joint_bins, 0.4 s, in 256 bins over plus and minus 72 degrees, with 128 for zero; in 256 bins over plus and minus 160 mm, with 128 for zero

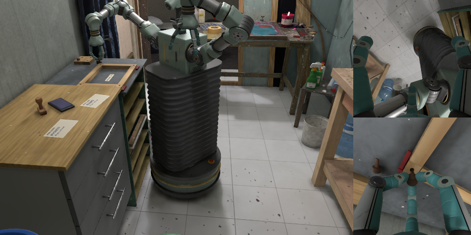R joints -17 122 18 110 -90 94 134, 388 -422 991, 0 0 -100, 71 70 0, 15, tips 0 -15 146, 14 8 145, -14 8 146. L joints 170 58 -123 104 -117 164 -75, 274 358 1211, 0 0 -100, 68 -74 0, 142, tips 0 82 147, 71 -41 147, -71 -41 147. Torso joints 263. Base. Camera 1113 1346 1599, -53 -68 -51, -78 62 -2

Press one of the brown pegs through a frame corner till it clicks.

128 126 127 130 126 125 131 0 128 128 128 128 128 128 128 128 128 128 128 128 128 128 128 128 255 128 128 128 128 128 128 128 128 128 128 128 128 128
